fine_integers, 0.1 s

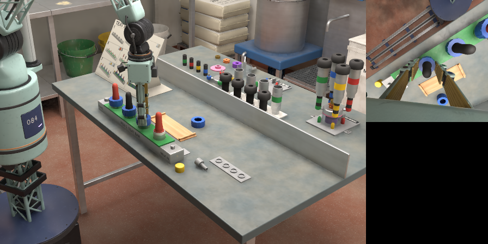R 657 43 96, 0 0 -100, -35 94 0, 55. Base. Camera 1461 -1376 939, -36 80 -47, 91 41 0
65688,4297,9633,-5554,30916,21,5478,0,0,0

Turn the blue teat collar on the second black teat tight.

65686,4284,9653,-5502,30940,8,5069,10,-15,1
